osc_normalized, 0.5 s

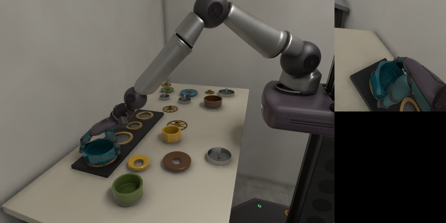R 670 336 42, 13 6 -99, 89 43 14, 96, tips 17 -12 122, 21 115 118, 4 111 124, -12 112 119, -28 104 103. Base. Camera 191 835 490, 36 -83 -42, -93 -38 -5

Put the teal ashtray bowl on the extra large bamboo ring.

[0.006, 0.014, 0.179, 0.000, 0.000, 0.000, -0.99, 0.007, -0.061, -0.026, -0.001, 0.064, -0.038, -0.001, 0.055, -0.028, 0.000, 0.048, -0.023, 0.000, 0.032, -0.019, 0.000, 0.000, 0.000]
